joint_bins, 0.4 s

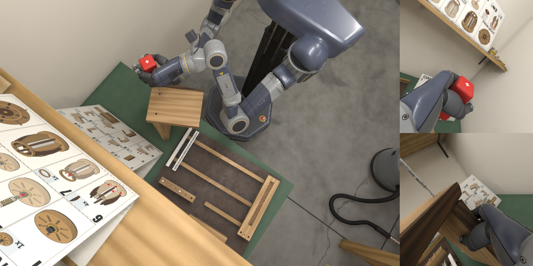R joints 41 13 -73 109 -24 -45 112, 548 -22 1067, 62 72 -32, 76 -65 3, 22, tips 15 25 125, 21 62 126, 4 62 125, -13 62 122, -28 60 109. L joints -1 69 -31 103 14 -84 107, 560 -57 1380, 47 -85 -25, -87 -48 -1, 12, tips 16 -27 123, 22 -60 124, 5 -48 123, -12 -53 121, -27 -70 108. Torso joints 657. Base. Camera 632 376 2103, -14 -20 -97, -82 57 0

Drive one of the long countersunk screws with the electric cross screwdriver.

128 128 128 128 128 128 128 18 128 128 128 128 128 128 128 128 128 128 128 128 128 128 128 129 123 127 130 126 130 128 0 128 128 128 128 128 128 128 128 128 128 128 128 128 128 128 128 128 128 128
